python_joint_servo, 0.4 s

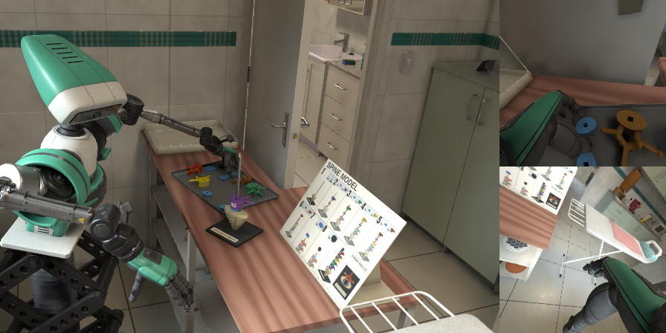R joints 54 133 -49 126 115 -39 2, 370 -456 228, 0 0 -100, 100 0 0, 96, tips 15 -12 123, 21 106 124, 4 106 125, -13 107 122, -28 104 102. L joints 75 83 -89 73 65 -31 76, 531 645 19, 31 -18 -93, -50 -87 0, 25, tips 15 -19 124, 15 -75 125, 6 -43 74, -10 -40 66, -22 -39 60. Torso joints 210. Base. Camera 495 -1348 958, 5 91 -41, 100 -2 7
right.servo_j([0.947, 2.316, -0.864, 2.206, 2.000, -0.686, 0.035])
right.gripper.move(0.096)
right.move_thumb(0.015, -0.012, 0.123)
right.move_index(0.021, 0.106, 0.124)
right.move_middle(0.004, 0.106, 0.125)
right.move_ring(-0.013, 0.107, 0.122)
right.move_little(-0.028, 0.104, 0.102)
left.servo_j([1.315, 1.456, -1.554, 1.270, 1.130, -0.543, 1.332])
left.gripper.move(0.025)
left.move_thumb(0.015, -0.019, 0.124)
left.move_index(0.015, -0.075, 0.125)
left.move_middle(0.006, -0.043, 0.074)
left.move_ring(-0.010, -0.040, 0.066)
left.move_little(-0.022, -0.039, 0.060)
torso.move(0.210)
base.move(0.000, 0.000, 0.000)

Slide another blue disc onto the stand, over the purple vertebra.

right.servo_j([0.945, 2.315, -0.861, 2.206, 1.999, -0.686, 0.038])
left.servo_j([1.312, 1.452, -1.556, 1.265, 1.128, -0.539, 1.334])
left.gripper.move(0.015)
left.move_thumb(0.015, -0.026, 0.123)
left.move_index(0.015, -0.067, 0.124)
left.move_ring(-0.010, -0.040, 0.065)
left.move_little(-0.021, -0.039, 0.059)
